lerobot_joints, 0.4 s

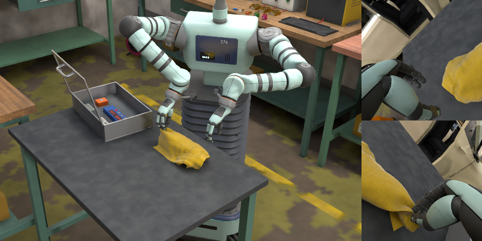R joints 115 44 -119 121 -152 89 -68, 483 -139 901, 8 -4 -100, 89 -45 9, 0, tips 13 33 104, 19 44 105, 3 44 104. L joints 81 50 -67 98 78 -74 68, 578 81 950, 1 0 -100, -92 40 -1, 46, tips 13 -10 105, 18 -69 105, 3 -69 106. Torso joints 230. Base. Camera 2043 291 1865, -84 -20 -50, -23 97 1
{"right_j1.pos": 114.7, "right_j2.pos": 44.4, "right_j3.pos": -119.3, "right_j4.pos": 120.7, "right_j5.pos": -152.0, "right_j6.pos": 88.6, "right_j7.pos": -67.8, "right_grip.pos": 0, "right_thumb_x.pos": 12.9, "right_thumb_y.pos": 33.1, "right_thumb_z.pos": 103.7, "right_index_x.pos": 18.7, "right_index_y.pos": 44.2, "right_index_z.pos": 105.2, "right_middle_x.pos": 3.5, "right_middle_y.pos": 43.8, "right_middle_z.pos": 104.5, "left_j1.pos": 80.8, "left_j2.pos": 49.5, "left_j3.pos": -66.8, "left_j4.pos": 98.2, "left_j5.pos": 78.3, "left_j6.pos": -73.7, "left_j7.pos": 68.0, "left_grip.pos": 57, "left_thumb_x.pos": 12.9, "left_thumb_y.pos": -10.1, "left_thumb_z.pos": 104.6, "left_index_x.pos": 17.6, "left_index_y.pos": -68.5, "left_index_z.pos": 105.4, "left_middle_x.pos": 3.2, "left_middle_y.pos": -68.8, "left_middle_z.pos": 105.6, "t1.pos": 229.9, "forward.pos": 0.0, "left.pos": 0.0, "turn_left.pos": 0.0}

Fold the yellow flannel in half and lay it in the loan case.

{"right_j1.pos": 112.0, "right_j2.pos": 46.4, "right_j3.pos": -125.8, "right_j4.pos": 128.8, "right_j5.pos": -163.3, "right_j6.pos": 90.7, "right_j7.pos": -60.8, "right_grip.pos": 0, "right_thumb_x.pos": 14.0, "right_thumb_y.pos": 42.0, "right_thumb_z.pos": 100.6, "right_index_x.pos": 17.5, "right_index_y.pos": 37.0, "right_index_z.pos": 102.3, "right_middle_x.pos": 3.7, "right_middle_y.pos": 42.1, "right_middle_z.pos": 103.3, "left_j1.pos": 79.2, "left_j2.pos": 42.9, "left_j3.pos": -70.2, "left_j4.pos": 104.7, "left_j5.pos": 70.0, "left_j6.pos": -79.0, "left_j7.pos": 83.0, "left_grip.pos": 57, "left_thumb_x.pos": 13.2, "left_thumb_y.pos": -10.1, "left_thumb_z.pos": 104.6, "left_index_x.pos": 18.0, "left_index_y.pos": -69.1, "left_index_z.pos": 105.3, "left_middle_x.pos": 3.3, "left_middle_y.pos": -69.0, "left_middle_z.pos": 105.6, "t1.pos": 230.0, "forward.pos": 0.0, "left.pos": 0.0, "turn_left.pos": 0.0}
